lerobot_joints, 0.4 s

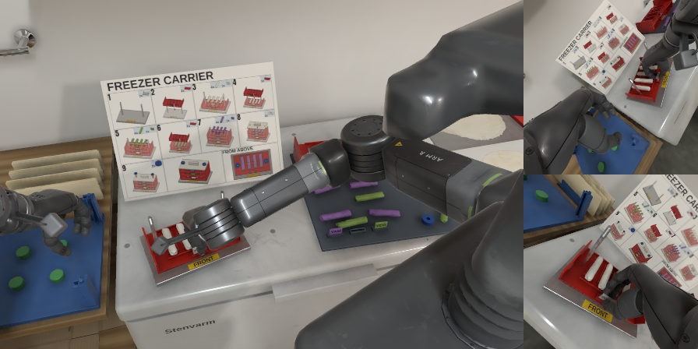R joints 76 5 -100 88 36 -82 99, 487 65 42, 3 0 -100, 99 -12 3, 5, tips 15 37 125, 24 58 125, 6 57 125, -10 42 56, -22 42 51. L joints 99 62 -102 93 107 -51 -21, 515 282 192, 0 0 -100, -68 73 -1, 31, tips 15 -24 124, 23 -70 125, 6 -70 125, -10 -40 66, -21 -39 60. Torso joints 355. Base. Camera -43 246 782, 61 -39 -69, -54 -84 0
{"right_j1.pos": 75.6, "right_j2.pos": 5.1, "right_j3.pos": -99.6, "right_j4.pos": 87.5, "right_j5.pos": 36.1, "right_j6.pos": -82.2, "right_j7.pos": 98.6, "right_grip.pos": 6, "right_thumb_x.pos": 15.2, "right_thumb_y.pos": 37.0, "right_thumb_z.pos": 124.5, "right_index_x.pos": 23.6, "right_index_y.pos": 57.9, "right_index_z.pos": 125.2, "right_middle_x.pos": 6.3, "right_middle_y.pos": 57.0, "right_middle_z.pos": 125.4, "right_ring_x.pos": -10.1, "right_ring_y.pos": 42.2, "right_ring_z.pos": 56.1, "right_little_x.pos": -22.0, "right_little_y.pos": 42.2, "right_little_z.pos": 50.9, "left_j1.pos": 99.3, "left_j2.pos": 62.0, "left_j3.pos": -101.6, "left_j4.pos": 93.1, "left_j5.pos": 106.6, "left_j6.pos": -50.5, "left_j7.pos": -21.3, "left_grip.pos": 32, "left_thumb_x.pos": 15.2, "left_thumb_y.pos": -23.9, "left_thumb_z.pos": 124.0, "left_index_x.pos": 23.2, "left_index_y.pos": -69.7, "left_index_z.pos": 124.9, "left_middle_x.pos": 6.0, "left_middle_y.pos": -70.4, "left_middle_z.pos": 124.8, "left_ring_x.pos": -9.6, "left_ring_y.pos": -40.4, "left_ring_z.pos": 66.3, "left_little_x.pos": -21.2, "left_little_y.pos": -39.4, "left_little_z.pos": 60.1, "t1.pos": 354.9, "forward.pos": 0.0, "left.pos": 0.0, "turn_left.pos": 0.0}

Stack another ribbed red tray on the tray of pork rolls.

{"right_j1.pos": 75.7, "right_j2.pos": 5.2, "right_j3.pos": -99.4, "right_j4.pos": 87.9, "right_j5.pos": 36.2, "right_j6.pos": -82.5, "right_j7.pos": 98.6, "right_grip.pos": 10, "right_thumb_x.pos": 15.3, "right_thumb_y.pos": 35.0, "right_thumb_z.pos": 124.5, "right_index_x.pos": 23.6, "right_index_y.pos": 58.3, "right_index_z.pos": 125.2, "right_middle_x.pos": 6.3, "right_middle_y.pos": 58.6, "right_middle_z.pos": 125.4, "right_ring_x.pos": -10.1, "right_ring_y.pos": 41.8, "right_ring_z.pos": 57.0, "right_little_x.pos": -21.6, "right_little_y.pos": 42.2, "right_little_z.pos": 50.7, "left_j1.pos": 99.3, "left_j2.pos": 62.1, "left_j3.pos": -101.6, "left_j4.pos": 93.2, "left_j5.pos": 106.6, "left_j6.pos": -50.5, "left_j7.pos": -21.3, "left_grip.pos": 33, "left_thumb_x.pos": 15.4, "left_thumb_y.pos": -23.5, "left_thumb_z.pos": 124.1, "left_index_x.pos": 23.2, "left_index_y.pos": -69.9, "left_index_z.pos": 124.9, "left_middle_x.pos": 6.0, "left_middle_y.pos": -70.5, "left_middle_z.pos": 124.9, "left_ring_x.pos": -9.6, "left_ring_y.pos": -40.4, "left_ring_z.pos": 65.5, "left_little_x.pos": -21.0, "left_little_y.pos": -39.4, "left_little_z.pos": 60.2, "t1.pos": 354.9, "forward.pos": -0.1, "left.pos": 0.2, "turn_left.pos": 0.0}
